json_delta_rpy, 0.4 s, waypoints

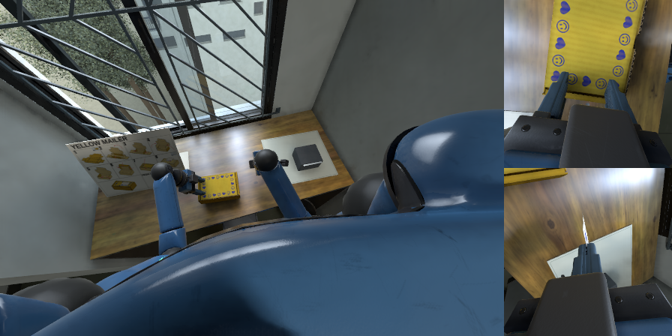R 426 -160 174, 42 -6 -90, 90 -12 43, 0. L 441 121 76, -6 -42 -91, -99 16 -1, 55. Base. Camera 88 -20 865, 42 -14 -89, -31 -95 0

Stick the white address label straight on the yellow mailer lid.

{"right": {"position": {"x": 12.1, "y": 101.3, "z": -10.0}, "rotation": {"roll": 0.1, "pitch": 0.2, "yaw": 2.3}}, "left": {"position": {"x": -0.5, "y": -1.7, "z": -3.5}, "rotation": {"roll": 0.3, "pitch": 0.7, "yaw": 0.0}}, "base": {"forward": -0.1, "left": -0.1, "turn_left": 0.0}}
